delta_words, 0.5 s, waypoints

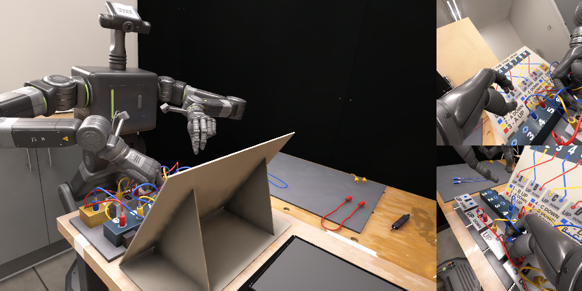R -167 365 697, 5 88 47, 98 4 -18, 0, tips 19 41 123, 23 53 125, 4 58 126, -10 43 56, -22 42 51. L -40 257 744, 13 77 -63, -26 64 72, 26, tips 15 -26 125, 23 -68 126, 7 -67 126, -10 -41 66, -22 -39 59. Base. Camera 1292, 3 32 95, 100 -8 0

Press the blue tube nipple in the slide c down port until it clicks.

R left 4 down 10 away 2 tipaway 1 tipright 3t499521490i497488495m501486493r500500500l500500500 L up 1 open 1t500500500i500500500m500501500r500500500l500500500 B500500500
